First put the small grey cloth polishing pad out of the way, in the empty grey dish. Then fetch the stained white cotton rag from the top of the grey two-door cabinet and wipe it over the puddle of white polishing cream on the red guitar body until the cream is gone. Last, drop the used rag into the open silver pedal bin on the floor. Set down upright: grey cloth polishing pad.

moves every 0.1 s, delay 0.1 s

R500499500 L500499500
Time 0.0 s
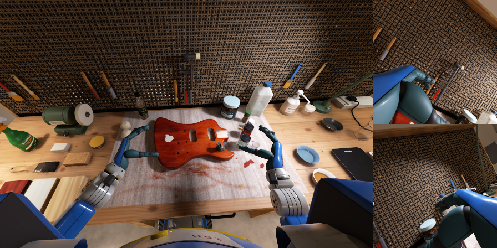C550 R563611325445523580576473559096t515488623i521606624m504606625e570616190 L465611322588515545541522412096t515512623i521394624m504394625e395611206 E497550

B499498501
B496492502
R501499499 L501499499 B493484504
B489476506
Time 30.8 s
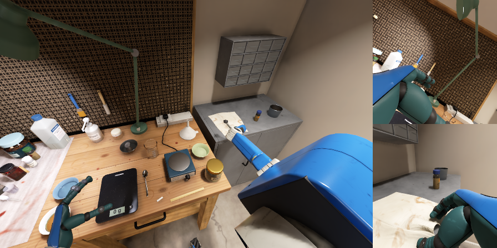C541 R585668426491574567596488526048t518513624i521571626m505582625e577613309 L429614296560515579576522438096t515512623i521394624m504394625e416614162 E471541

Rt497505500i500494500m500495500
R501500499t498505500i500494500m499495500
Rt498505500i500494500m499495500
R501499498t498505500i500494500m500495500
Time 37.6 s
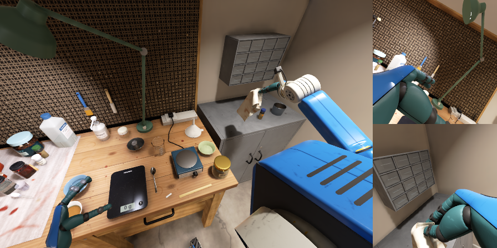C541 R591581401457562566583500555000t517536625i522551626m507551625e618584283 L428613296560515579576522438096t515512623i521394624m504394625e416614161 E471541

B504537499
B504541498
B505544498
B505547498
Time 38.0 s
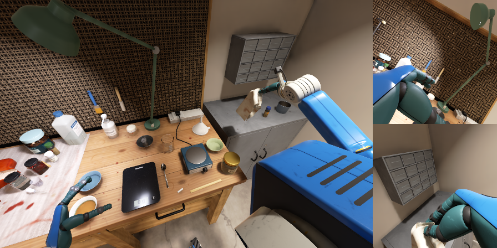C541 R591581401457562566583500555000t517536625i522551626m507551625e618584283 L428613296560515579576522438096t515512623i521394624m504394625e416614161 E471541

B505551498
B505554498
B506557498
B507558498
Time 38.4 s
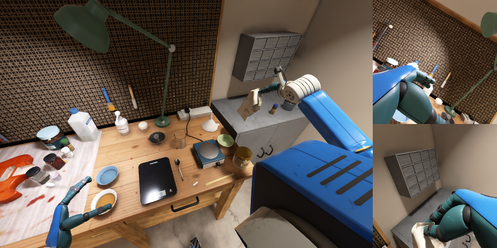C541 R591581401457562566583500555000t517536625i522551626m507552625e619584284 L428613296560515579576522438096t515512623i521394624m504394625e417614162 E471541

B507561498
B507564498
B507565497
B507568497
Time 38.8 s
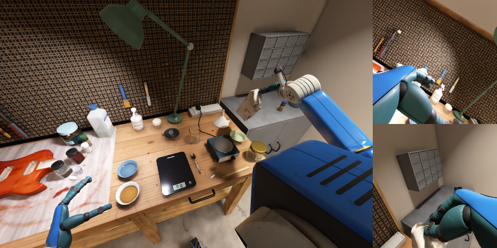C541 R591581401457562566583500555000t517536625i522551626m507552625e620584284 L428613296560515579576522438096t515512623i521394624m504394625e418614162 E471541

B507570497
B507573497
B508574497
B508575497
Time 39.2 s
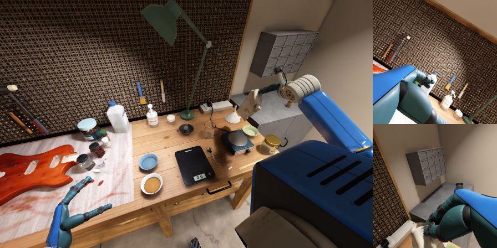C541 R591581401457562566583500555000t517536625i522551626m507552625e616584283 L428613296560515579576522438096t515512623i521394624m504394625e414614161 E471541

B508576497
B508576497
B509577497
B509578497
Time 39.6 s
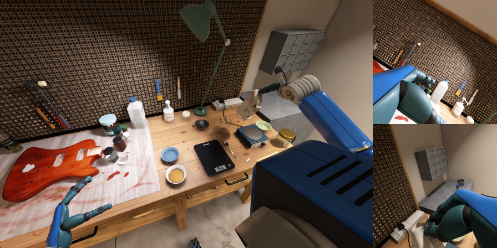C541 R592581401457562566583500555000t517536625i522551626m507552625e621585284 L428614296560515579576522438096t515512623i521394624m504394625e419614163 E471541

B508580497
B508580497
B508581497
B509579497
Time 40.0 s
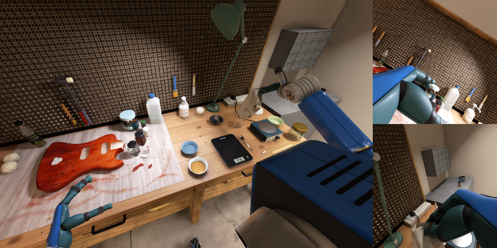C541 R592581401457562566583500555000t517536625i522551626m507552625e620585284 L428613296560515579576522438096t515512623i521394624m504394625e418614162 E471541

B508579497
B508579497
B508579497
B509578497
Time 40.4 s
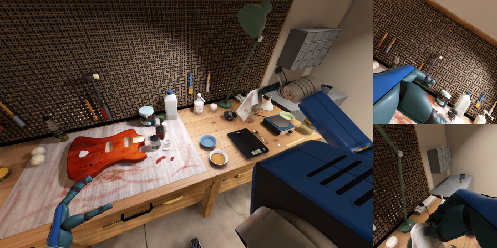C541 R592581401457562566583500555000t517536625i522551626m507552625e621585284 L429614296560515579576522438096t515512623i521394624m504394625e419614163 E471541

B509577497
B508576497
B508573497
B508572497
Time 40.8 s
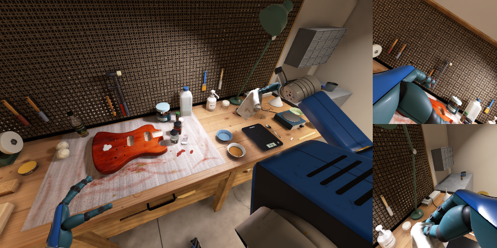C541 R592581401457562566583500555000t517536625i522551626m507552625e621585284 L429614296560515579576522438096t515512623i521394624m504394625e419614163 E471541

B508571497
B507569498
B507568498
B507565497
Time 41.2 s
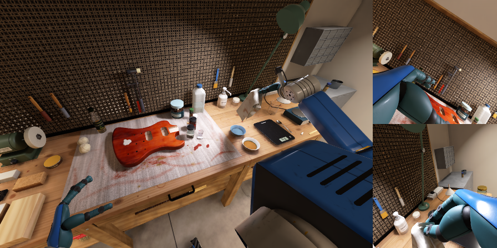C541 R592581401457562566583500555000t517536625i522551626m507552625e621585284 L429614296560515579576522438096t515512623i521394624m504394625e419614163 E471541

B506563497
B506559498
B506557498
B506554498
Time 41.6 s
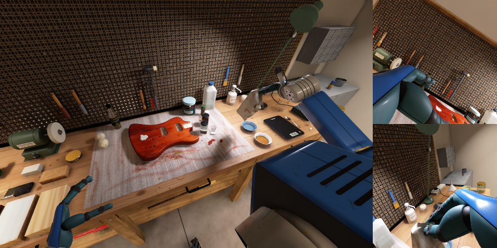C541 R592581401457562566583500555000t517536625i522551626m507552625e621585284 L429614297560515579576522438096t515512623i521394624m504394625e419614163 E471541

B505552498
B505548498
B505545498
B505543498
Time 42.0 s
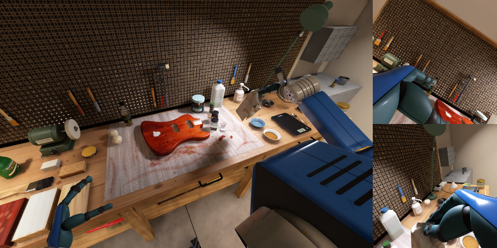C541 R592581401457562566583500555000t517536625i522551626m508552625e620585284 L429614296560515579576522438096t515512623i521394624m504394625e418614163 E471541

B504539499
B504536499
B503532499
B503528499
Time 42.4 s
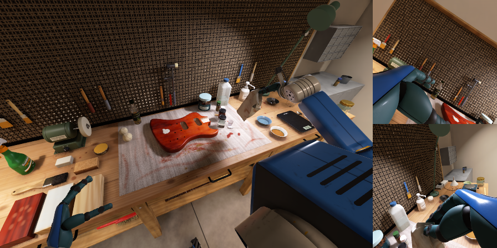C541 R592581401457562566583500555000t517536625i522551626m508552625e619585284 L429614296560515579576522438096t515512623i521394624m504394625e417614162 E471541

B502524499
B502521499
B502517499
B502514499
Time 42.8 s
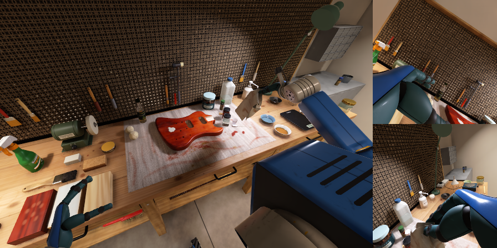C541 R592581401457562566583500555000t517536625i522551626m508552625e619585284 L429614297560515579576522438096t515512623i521394624m504394625e417614162 E471541

B501510500
B500506500
hold
hold
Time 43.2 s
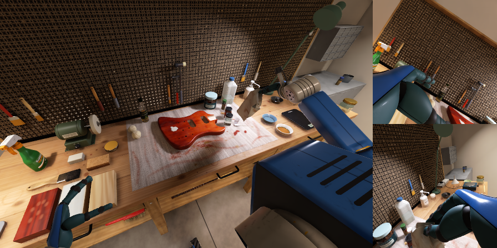C541 R592581401457562566583500555000t517536625i522551626m508552625e618585283 L429614296560515579576522438096t515512623i521394624m504394625e416614162 E471541

hold
hold
hold
hold
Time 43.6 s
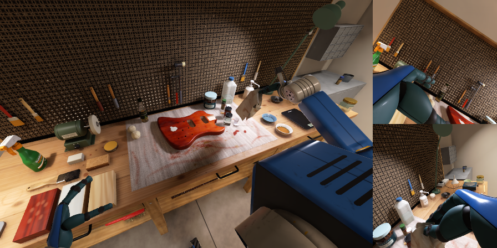C541 R592581401457562566583500555000t517536625i522551626m508552625e617585283 L429613296560515579576522438096t515512623i521394624m504394625e415614161 E471541

hold
hold
hold
hold
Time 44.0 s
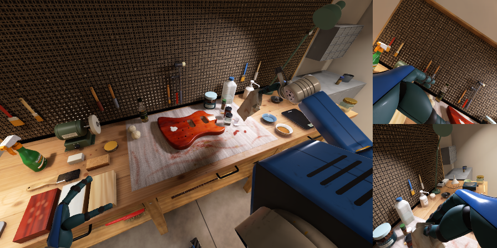C541 R592581401457562566583500555000t517536625i522551626m508552625e617585283 L429613296560515579576522438096t515512623i521394624m504394625e415614161 E471541

hold
hold
hold
hold
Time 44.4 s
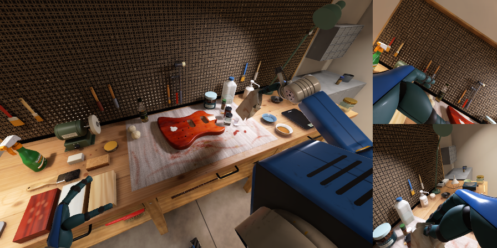C541 R592581401457562566583500555000t517536625i522551626m508552625e617585283 L429613296560515579576522438096t515512623i521394624m504394625e415614161 E471541

hold
hold
hold
hold
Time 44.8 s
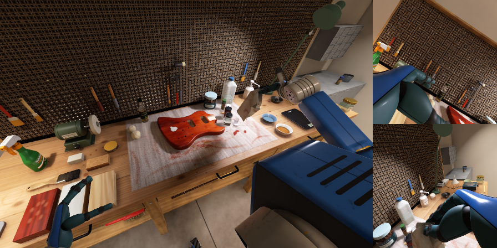C541 R592581401457562566583500555000t517536625i522551626m508552625e617585283 L429613296560515579576522438096t515512623i521394624m504394625e415614161 E471541

hold
hold
hold
hold
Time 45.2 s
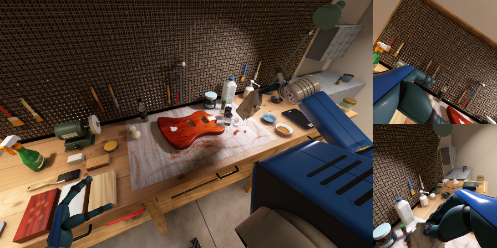C541 R592581401457562566583500555000t517536625i522551626m508552625e617585283 L429613296560515579576522438096t515512623i521394624m504394625e415614161 E471541

hold
hold
hold
hold
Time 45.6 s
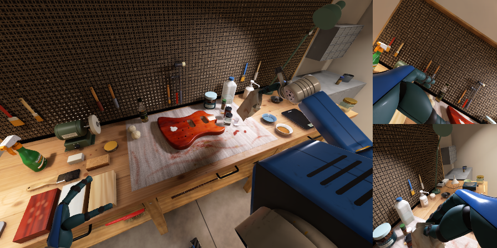C541 R592581401457562566583500555000t517536625i522551626m508552625e617585283 L429613296560515579576522438096t515512623i521394624m504394625e415614161 E471541

hold
hold
hold
hold
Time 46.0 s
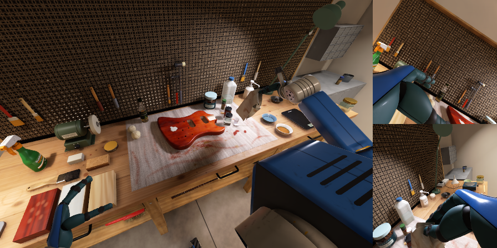C541 R592581401457562566583500555000t517536625i522551626m508552625e617585283 L429613296560515579576522438096t515512623i521394624m504394625e415614161 E471541

hold
R494501500
R487506502500499500500
R474514505500498500500
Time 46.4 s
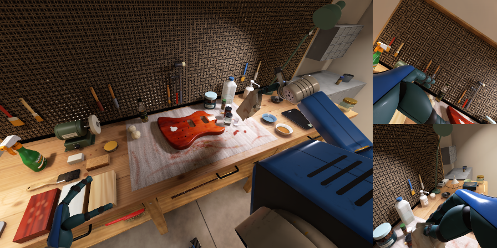C541 R591582402457562566583500555000t517536625i522551626m508552625e617585283 L429613296560515579576522438096t515512623i521394624m504394625e415614161 E471541

R464521507500498500500
R455526509500497500500
R451529510500497499500
R449531511500496499500e483514521
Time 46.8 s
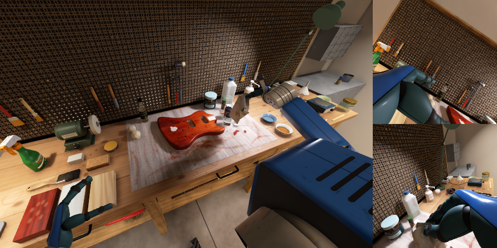C541 R577591405455562564582500558000t517536625i522551626m508552625e614588288 L429613296560515579576522438096t515512623i521394624m504394625e415614161 E471541

R449530511500497500500e480515522
R450530511499497500500
R450530511499497500500
R450530511500496500500
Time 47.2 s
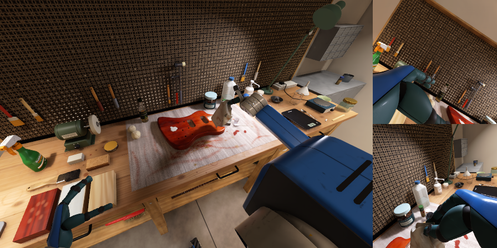C541 R558603410453563562579500561000t517536625i522551626m507552625e606595296 L429614296560515579576522438096t515512623i521394624m504394625e415614161 E471541

R450530511500496500500
R450531510500496500500
R451530510500497500500e467517518
R450530510500497500500
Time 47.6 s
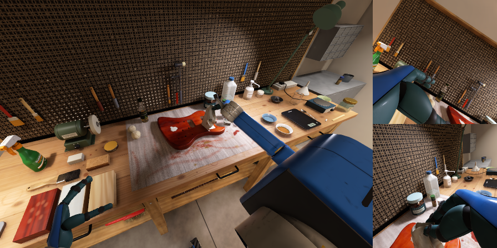C541 R538616415450563559576500565000t517536625i522551626m507552625e594603304 L429614296560515579576522438096t515512623i521394624m504394625e415614161 E471541

R450529511500497500500
R450530511500496499500
R452530511500496499500
R456529509499497500500
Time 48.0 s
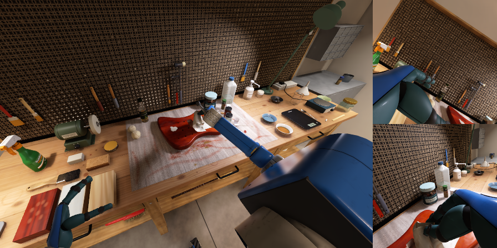C541 R519628420448564556573499568000t517536625i522551626m507552625e580609310 L429613296560515579576522438096t515512623i521394624m504394625e416614161 E471541

R462527507499497500500
R468525506500498500500e472505508
R473525504e474504506
R476527503e474505503
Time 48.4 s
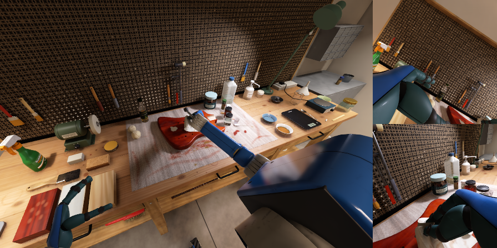C541 R505639423446564554571500571000t517536625i522551626m507552625e567613314 L429613296560515579576522438096t515512623i521394624m504394625e416614161 E471541

R477528501e473506501
R479530501e474505501
R478528499
R473522494
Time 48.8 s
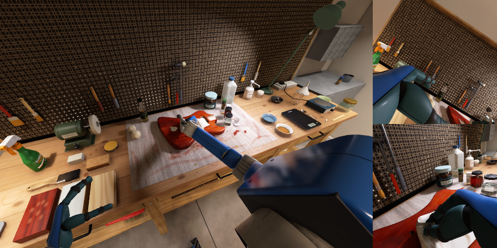C541 R496651424446564554571500571000t517536625i522551626m508552625e557615314 L429614296560515579576522438096t515512623i521394624m504394625e416614161 E471541

R465512489
R459504484
R455500481
R453499480e469500498
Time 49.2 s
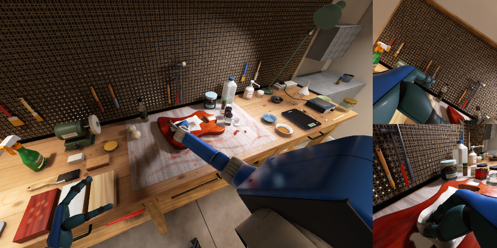C541 R482656420446564554571500571000t517536625i522551626m508552625e546617313 L429614296560515579576522438096t515512623i521394624m504394625e416614161 E471541

R457499484e470497501
R474498500
R496498516
R522498524
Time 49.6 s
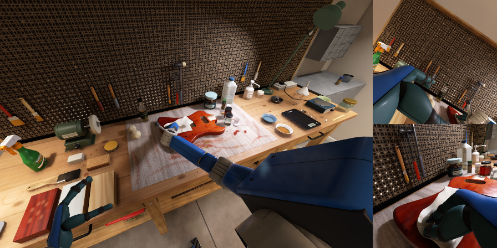C541 R468656417446564554571499571000t517536625i522551626m508551625e535616314 L429614296560515579576522438096t515512623i521394624m504394625e416614161 E471541

R540499522
R549499519
R547498519
R528498520
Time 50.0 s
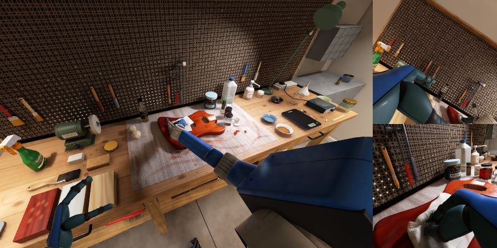C541 R482656425446564554571500571000t517536625i522551626m508551625e540614316 L429614296560515579576522438096t515512623i521394624m504394625e416614161 E471541

R506499519
R479498507e478488511
R462499492e473493504
R453498482e471497498
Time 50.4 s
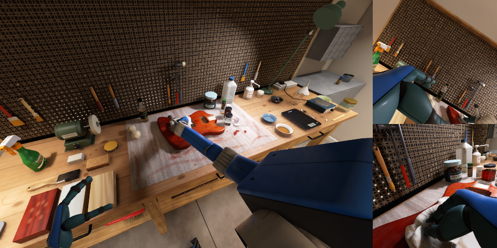C541 R481656430446564554570500571000t517536625i522551626m508552625e539610320 L429614296560515579576522438096t515512623i521394624m504394625e416614161 E471541

R454498478
R465498473
R482498471
R509499483
